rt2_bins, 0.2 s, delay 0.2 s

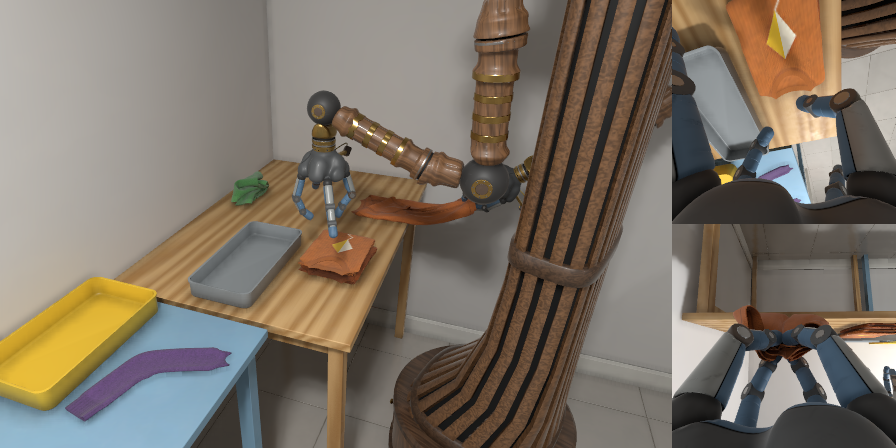R 248 -208 889, 74 26 -61, 18 81 56, 8, tips 0 -15 176, 12 -3 175, -2 13 175, -12 1 174. L 418 343 994, 0 0 -100, -65 -76 0, 54, tips 0 37 179, 146 0 157, 0 -37 178, -142 0 161. Base. Camera -337 1236 1580, 55 -69 -47, -78 -63 2

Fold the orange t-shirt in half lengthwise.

0 133 131 137 124 139 128 255 128 128 128 128 128 128 128 128 128 128 128 128 128 128 128 128 128 128 184 128 128 128 128 128 128 128 128 128 128 128 128 128 128 128
